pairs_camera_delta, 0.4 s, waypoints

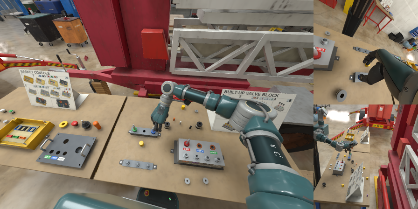R 27 122 600, 1 65 76, -52 65 -55, 39, tips 15 20 125, 24 73 125, 7 74 125, -10 40 66, -22 39 60. Base. Camera 698, 0 -65 -76

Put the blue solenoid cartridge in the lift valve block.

position x=-51 y=-2 z=+37 rotation rx=+0.3 ry=+3.7 rz=+5.1 grip=-1 thumb thumb_x=+0 thumb_y=+0 thumb_z=+0 index index_x=+0 index_y=+1 index_z=+0 middle middle_x=+0 middle_y=+1 middle_z=+0 ring ring_x=+0 ring_y=+1 ring_z=+0 little little_x=+0 little_y=+0 little_z=+0 | base forward=+0 left=+0 turn_left=+0.0
